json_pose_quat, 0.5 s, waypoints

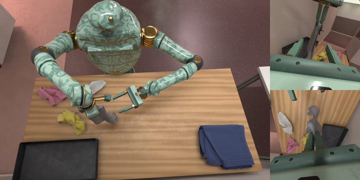R 537 -62 398, 1 0 -100, 92 38 1, 7. L 500 42 350, 39 -92 0, -92 -39 0, 70. Base. Camera 719 122 1108, -36 2 -93, 5 100 0
{"right": {"position": [0.537, -0.062, 0.398], "rotation": [0.004, 0.556, 0.831, 0.002], "gripper": 0.007}, "left": {"position": [0.500, 0.042, 0.350], "rotation": [0.390, 0.588, -0.389, 0.592], "gripper": 0.070}, "base": [0.000, 0.000, 0.000]}

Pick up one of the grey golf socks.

{"right": {"position": [0.517, -0.004, 0.392]}}
